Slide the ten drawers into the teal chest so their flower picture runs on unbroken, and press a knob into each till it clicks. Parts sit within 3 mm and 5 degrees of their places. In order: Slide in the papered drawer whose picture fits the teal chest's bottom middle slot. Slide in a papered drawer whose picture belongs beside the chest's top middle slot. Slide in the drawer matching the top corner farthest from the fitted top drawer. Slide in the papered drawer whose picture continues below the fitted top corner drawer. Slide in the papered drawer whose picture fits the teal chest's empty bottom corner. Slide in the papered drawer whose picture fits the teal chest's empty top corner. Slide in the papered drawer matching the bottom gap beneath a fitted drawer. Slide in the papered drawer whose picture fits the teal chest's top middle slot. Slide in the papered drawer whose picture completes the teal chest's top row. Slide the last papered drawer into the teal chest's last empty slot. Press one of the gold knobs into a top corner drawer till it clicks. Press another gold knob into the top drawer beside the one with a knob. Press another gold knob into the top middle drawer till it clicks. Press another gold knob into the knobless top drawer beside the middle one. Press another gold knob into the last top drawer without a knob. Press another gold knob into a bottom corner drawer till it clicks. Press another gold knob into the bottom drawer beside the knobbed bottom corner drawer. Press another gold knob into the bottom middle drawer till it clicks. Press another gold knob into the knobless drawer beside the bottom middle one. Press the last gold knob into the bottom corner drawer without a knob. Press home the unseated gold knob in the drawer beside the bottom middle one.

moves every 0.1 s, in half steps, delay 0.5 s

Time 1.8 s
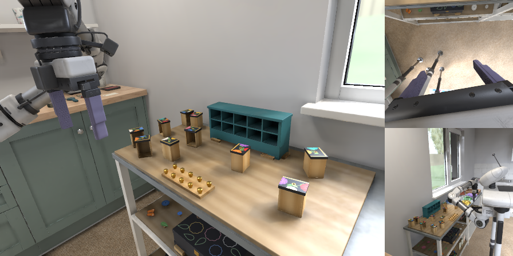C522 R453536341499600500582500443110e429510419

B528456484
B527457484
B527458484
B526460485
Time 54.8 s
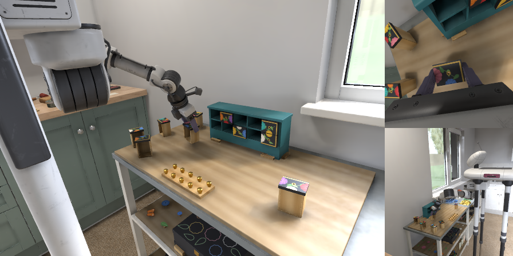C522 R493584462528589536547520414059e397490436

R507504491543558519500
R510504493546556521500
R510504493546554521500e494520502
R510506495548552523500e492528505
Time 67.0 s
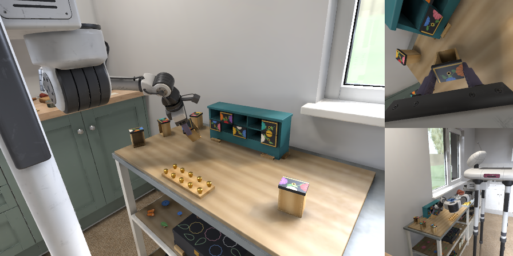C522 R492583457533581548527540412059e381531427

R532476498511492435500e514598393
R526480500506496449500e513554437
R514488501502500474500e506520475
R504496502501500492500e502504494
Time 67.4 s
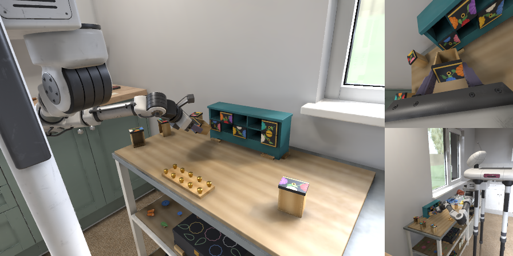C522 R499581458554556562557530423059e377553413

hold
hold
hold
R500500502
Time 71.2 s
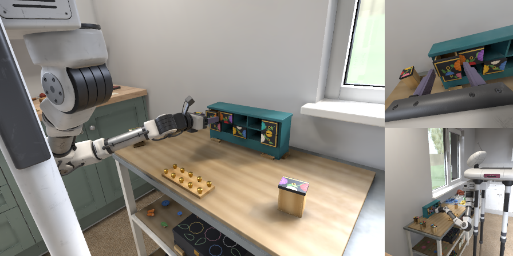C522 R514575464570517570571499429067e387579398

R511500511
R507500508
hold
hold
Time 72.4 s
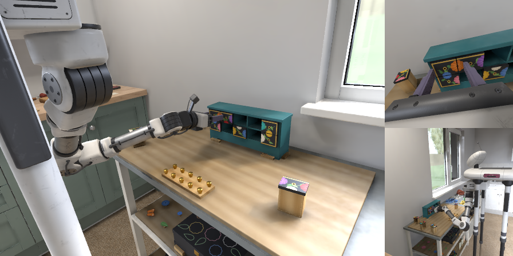C522 R516573466570519569571493430067e388577402

R493488539425486495500
R495494536426482497500
R497498536426478501500e532440556
R497502538428476505500
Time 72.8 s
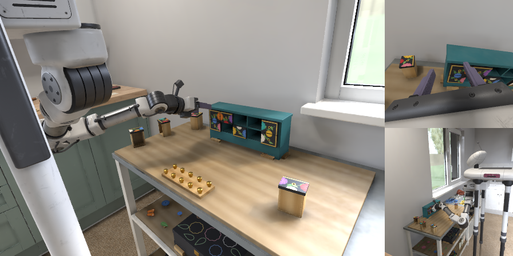C522 R507567473572537559569459441072e380560411

R499506540430474509500
R499510542431470511500
R497514546435466515500e566460551
R496518548437464519500e572458549
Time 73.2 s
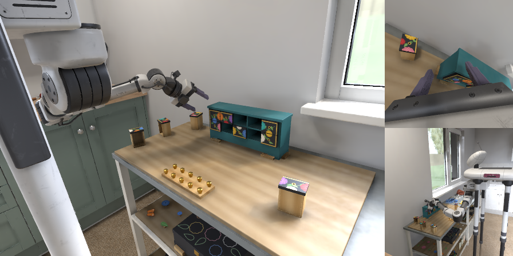C522 R505564482569561539571433479076e382543424

R492526555441462522500
R490532561444460524500
R485544567450458526500
R481550566456460525500
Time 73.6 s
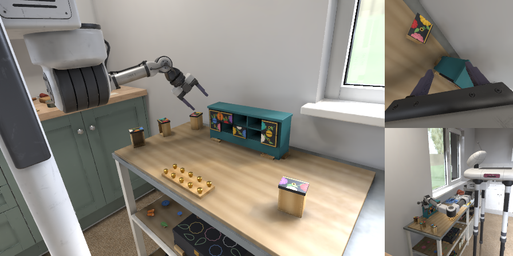C522 R504565490560579514574439528076e393533436

R482544549471466520500
R486532531485474511500
R491518515
R496506504500496502500
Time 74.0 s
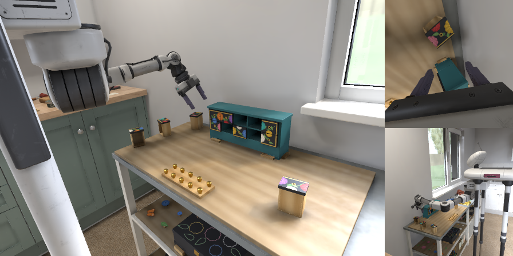C522 R502571503544589488565478573076e416526448

hold
hold
R498518502
R498536500500498498500e498516498
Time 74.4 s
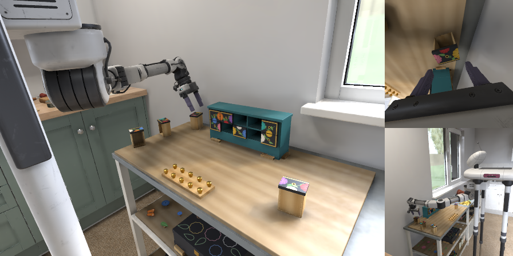C522 R499579512537590479549500587076e427526450

R500546500e498516496
R500540500
R500528500
R500516500
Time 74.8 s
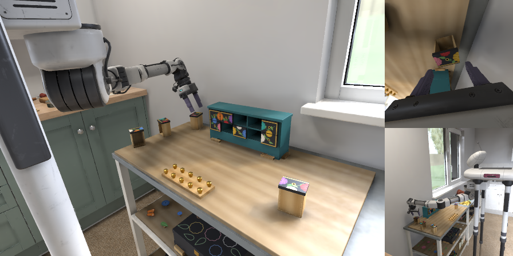C522 R499580512537591479548500588076e427526450

R500508500
hold
hold
R500500500500500500468
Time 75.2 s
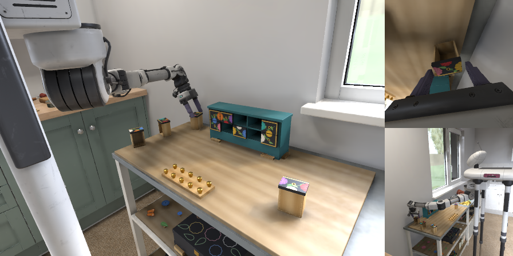C522 R499588513538590480547500588076e427529450

hold
hold
hold
hold
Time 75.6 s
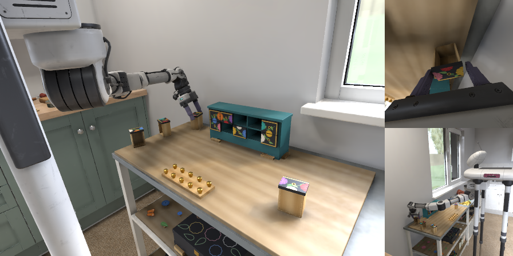C522 R499590513538590480547500588076e427531450

hold
hold
hold
R490488495502500500500
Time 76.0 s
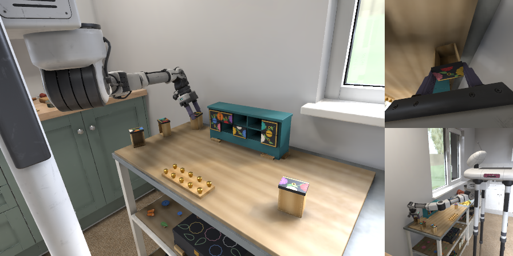C522 R499590513538590480547500588059e427531449

R477476486504502498500
R453464465514510493500
R438458442523520488500e369502457
R436462422533528484500e353506439
R447474408541536483500
R469490402549542484500
R491500404553544484500
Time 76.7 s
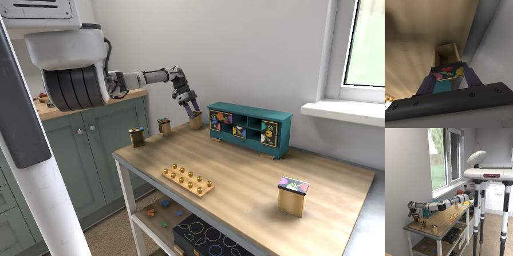C522 R496587510538591482549497587059e417530447

R512508411557546488500e431538427
R524514418560544492500e449536436
R535518425560542496500e464534446
R543520429562542497500e477536456
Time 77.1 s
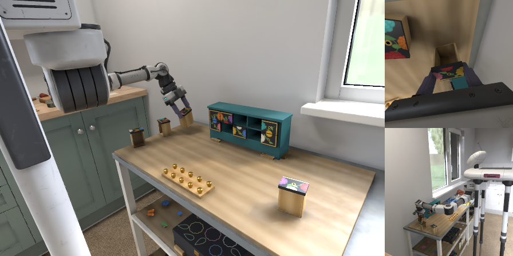C522 R485580496545589495562473574059e394532437

R549522434562540501500
R553522436565536505500
R558520440565534509500
R560518441567532511500
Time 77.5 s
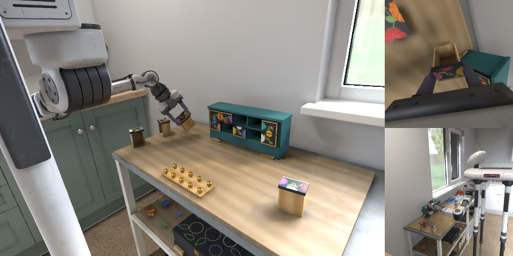C522 R486582477554583515576444533059e378540421

R562516445567530515500
R564512449567526517500
R561502457566522519500
R554492468561518518500e550536520
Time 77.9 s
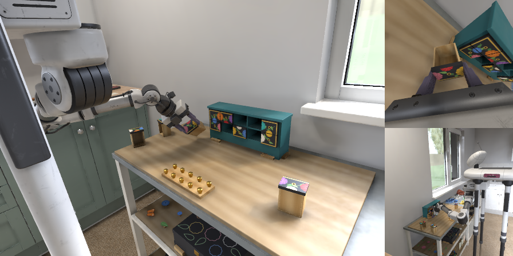C522 R496586463561571535579441482059e375548413

R537488487545512515500
R522490502527506508500
R511494507512502503500
hold
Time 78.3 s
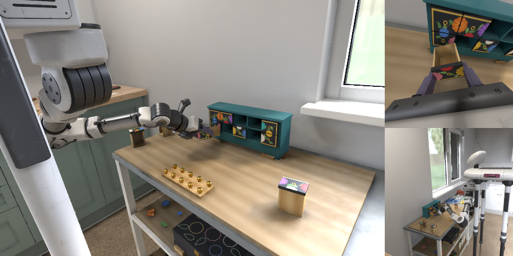C522 R509590451564556552575469442059e382561412

hold
hold
hold
hold
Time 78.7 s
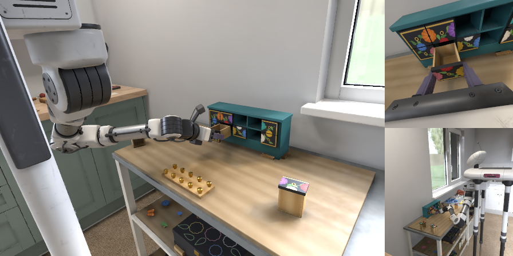C522 R518588447564543563570499429059e390567416

R502502504
R506502506500500498500
R509502507
R509502507
R509500507
R509500507
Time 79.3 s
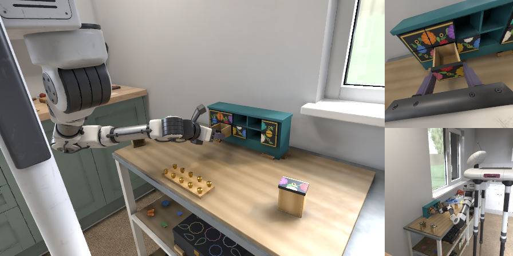C522 R518588447564543564570500429059e390567416

R507500508
hold
hold
hold
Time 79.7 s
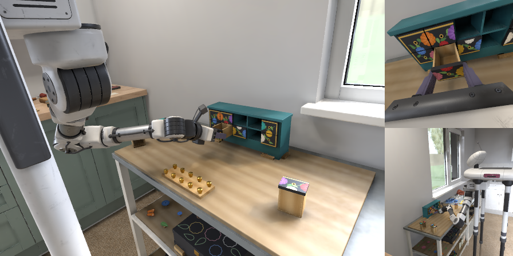C522 R520588449565542564570499429059e392568417

R509500509
R519498519
R526500524
R526500526
R522498522
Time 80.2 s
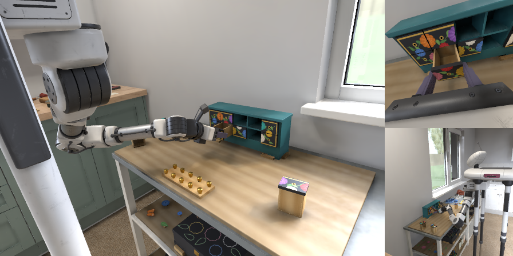C522 R521588450565542564570499429059e393568417

R515498515500500500510
R509500507500500500508
hold
hold
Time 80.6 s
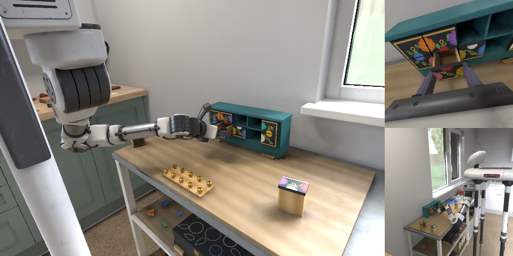C522 R524588453565542563570499429059e396568420

hold
hold
R498500498
R487500487
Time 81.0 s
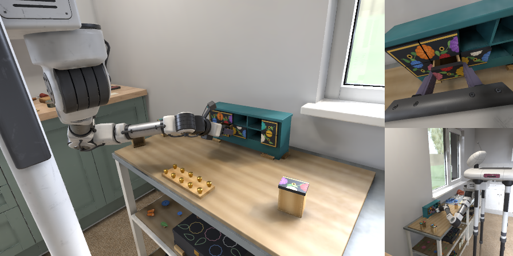C522 R528588457565542563570499429059e400569422

R476500478
R480500475e479494489
R490500479e492496495
R505500482e506506500
R517500487
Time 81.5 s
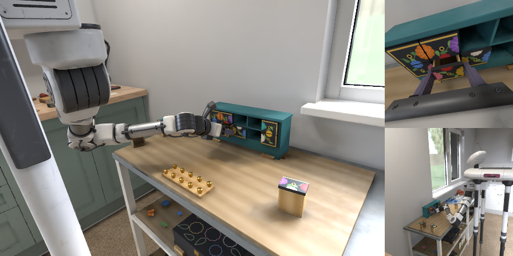C522 R528588457565542563570499429067e400569422

R524500502
R525500516
R522498520
R517500519
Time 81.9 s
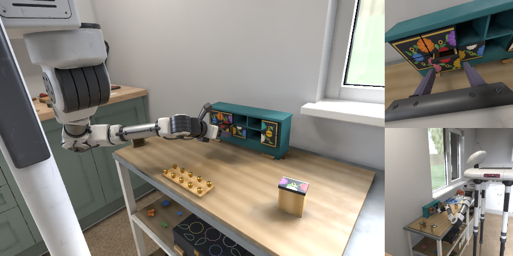C522 R524588452565542564570499429067e396568419

R513500513
R507500508
hold
hold
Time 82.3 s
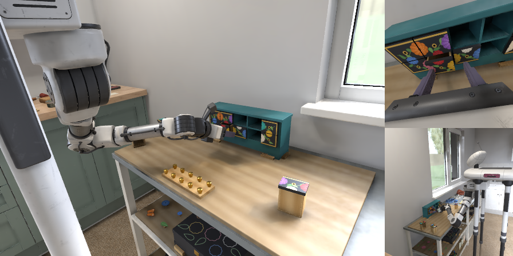C522 R529588453565542563570499429067e402570422

hold
R501494488498500502500
R502486472494500504500
R512472441485500513500
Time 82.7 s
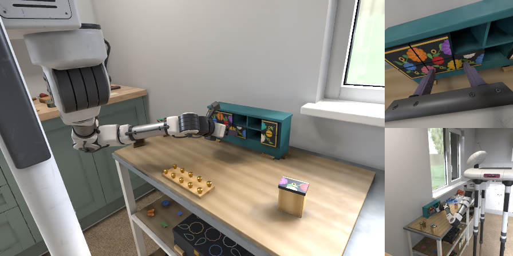C522 R531588455565543563570499429067e403570423

R524462414476500522509e580492546
R530466392464498531500e620496553
R529476382457498537500e651502541
R527488374451496542500e666506526
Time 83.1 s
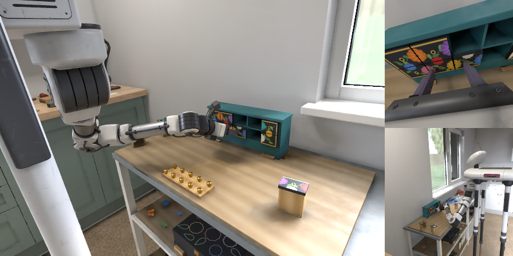C522 R531587453564544563570499429067e404570423

R525498370447496544500e664476526
R522506368447494546500e649438535
R523506370451494544500e635418530
R524506368455492541500e626414517
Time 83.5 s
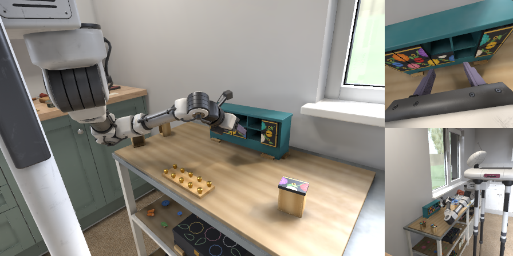C522 R536580434554566552571497430067e419569431

R530506365459492537500e617412506
R536502367464492533500e614408494
R541498371470494528500e609406482
R543494381476494522500e598428469
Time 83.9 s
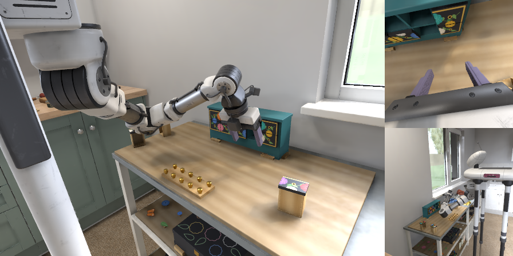C522 R541580407526594523575495434076e452564437

R545494396481494515500e585464456
R535500429489494509500
R523502460
R513504483
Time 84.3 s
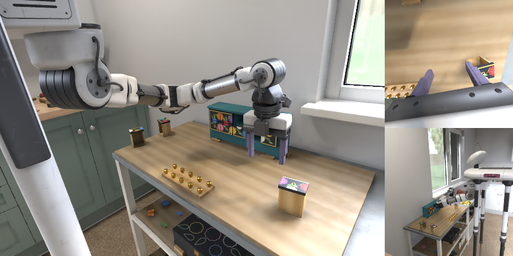C522 R548580375497600495579499439076e484541437

hold
hold
hold
R500500502
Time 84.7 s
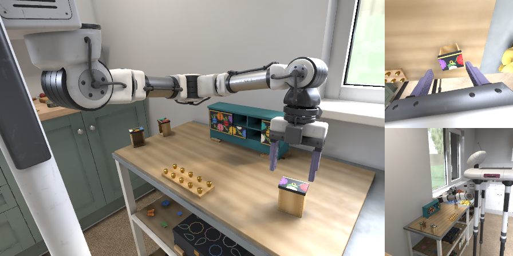C522 R555580359489598486581501441076e498536429

hold
hold
R500500502
hold
hold
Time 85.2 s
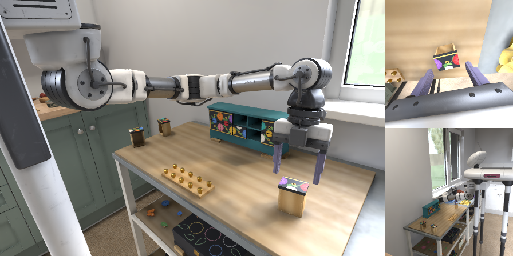C522 R556580358490598486581500442076e498536429

hold
R498518502500498500500
R498536504
R498544504
R500540502
R500528500
R500516500
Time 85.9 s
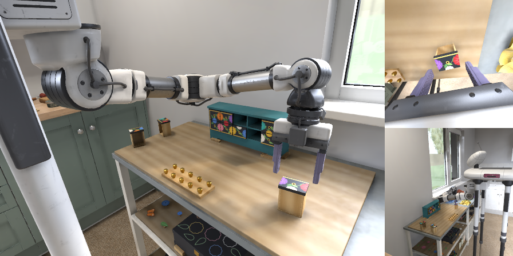C522 R555581359490598486581500442076e498537429

hold
R500502500
R500500500500498500468
R500502500
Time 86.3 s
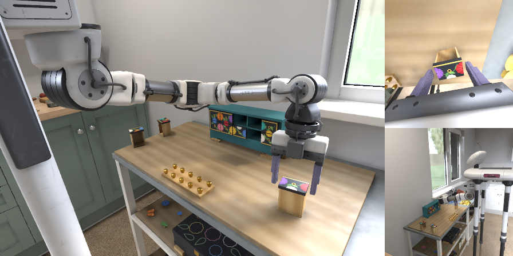C522 R555589359490598486582500442076e496541429

R500502500500500500500
hold
hold
hold
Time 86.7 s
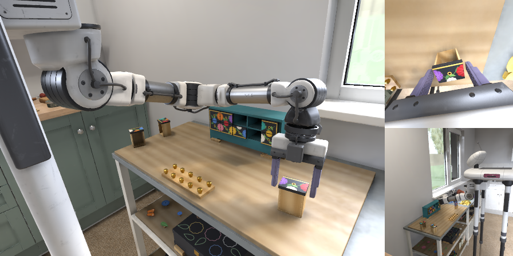C522 R555590359490598486582500443076e496542429

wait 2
R498486506504500496500
R495474518509500491500e491474517
R486470551521500480500e470462534
R478476582532502470500e445460550
R470488610541504459500e420458560
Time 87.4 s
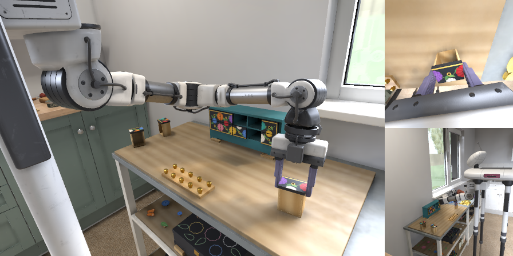C522 R555590359490598486582500443059e496542429

R467498627549506454500e404458561
R465502631555508452500e398460554
R465502627557510452500e397462544
R463500623557508454500e400460535
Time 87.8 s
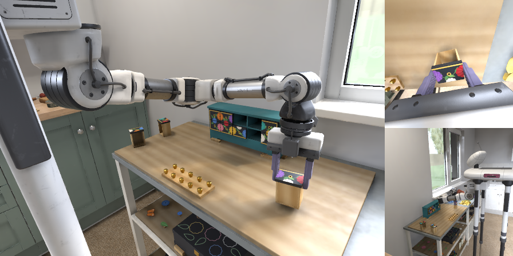C522 R554586364497600493582498443059e493538432

R461494619557508456500e408462525
R456486615557506458500e413466516
R454478610555504458500
R451464604551502460500
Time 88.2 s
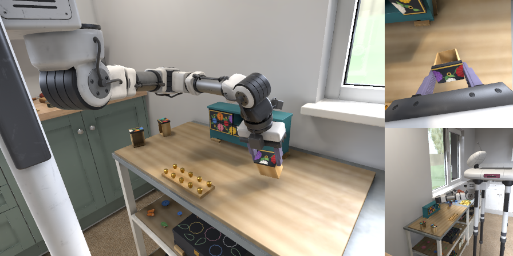C522 R546585393534589530577492436059e468527447

R453456592546502465500e432466503
R467458567534500473500e458468501
R487470541521500480500e478486500
R499484520e494500500
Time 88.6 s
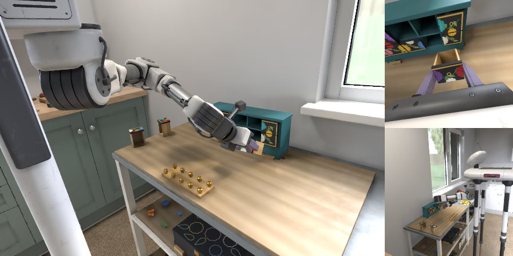C522 R537584418560555558571496430059e448520451

Re502498502
hold
hold
hold
